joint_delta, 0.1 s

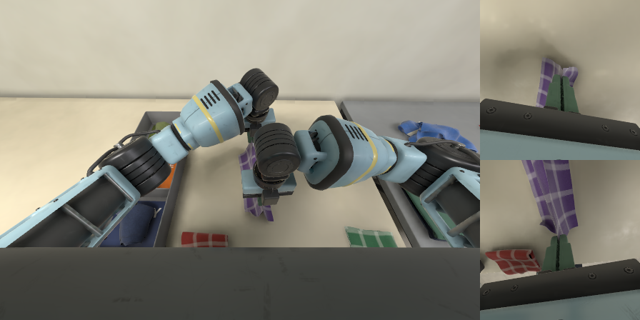R joints 90 25 -81 122 74 -100 90, 350 -60 912, -1 0 -100, 8 -100 0, 2. L joints 88 -4 -62 65 46 -99 62, 573 -39 913, 18 2 -98, 9 -100 0, 2. Torso joints 447. Base. Head 0 54. Camera 163 0 1352, 59 0 -81, 0 -100 0

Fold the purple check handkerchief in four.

R546495495506545506534498 L520496509504515480484498 B500500500
